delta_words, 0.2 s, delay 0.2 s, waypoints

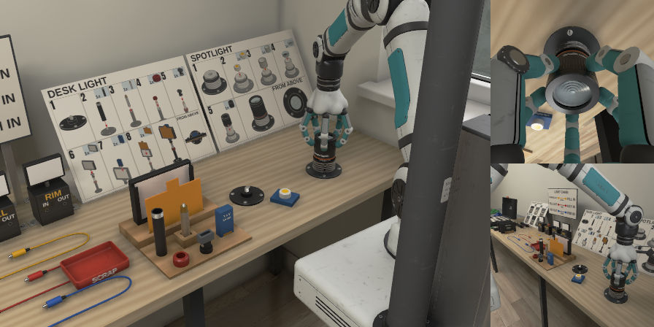R 204 660 1339, 0 100 0, 42 0 -91, 57, tips 0 -36 146, 35 -11 146, 21 30 146, -22 30 146, -35 -11 146. Base. Camera 753, -1 48 88, 100 2 0

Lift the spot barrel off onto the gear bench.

R right 0 ccw 26 close 19t500526488i465511481m479470481r522471481l535511481 B501500500
